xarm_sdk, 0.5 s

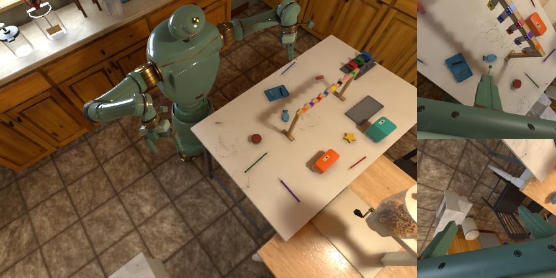R 510 -362 310, 48 -1 -87, 61 73 33, 110. L 460 359 327, 39 0 -92, 54 -81 23, 0. Base. Camera 973 -417 1153, -41 22 -88, 57 82 -6
right.set_servo_cartesian([510.2, -362.1, 310.1, 159.5, 21.0, 132.6])
right.set_gripper_position(850)
left.set_servo_cartesian([460.1, 358.8, 326.5, 166.1, -18.4, 38.3])
left.set_gripper_position(0)
base.move(0.0, 0.0, 0.0)

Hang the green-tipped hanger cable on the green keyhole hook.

right.set_servo_cartesian([510.9, -362.0, 310.0, 159.5, 21.0, 132.6])
left.set_servo_cartesian([473.7, 498.8, 300.6, 176.0, -15.2, 19.7])
left.set_gripper_position(5)
base.move(-0.1, 0.2, 0.0)
